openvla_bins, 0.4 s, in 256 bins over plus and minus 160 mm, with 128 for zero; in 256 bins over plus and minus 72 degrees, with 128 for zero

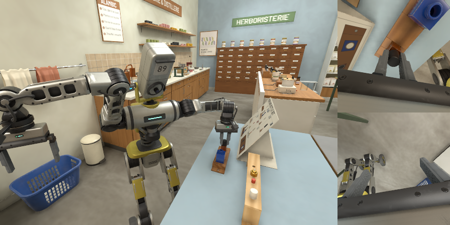R -423 158 502, 3 94 35, -92 16 -35, 110. L 314 168 896, 3 94 34, -100 0 9, 23. Base. Camera 563, -3 -94 -35

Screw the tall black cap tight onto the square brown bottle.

128 128 128 128 128 128 255 128 128 128 128 129 128 88 128 128 128
